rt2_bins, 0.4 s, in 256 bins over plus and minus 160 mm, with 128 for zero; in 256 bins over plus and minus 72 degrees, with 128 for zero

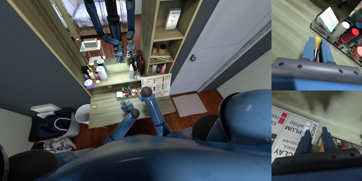R 457 -157 94, 28 -7 -96, -47 86 -20, 30. L 470 40 43, 73 38 -58, 51 -86 7, 18. Base. Camera 98 -13 828, 52 -10 -85, -19 -98 0

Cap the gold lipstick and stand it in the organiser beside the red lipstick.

0 128 128 128 128 128 128 175 128 128 116 128 129 127 255 128 128 128
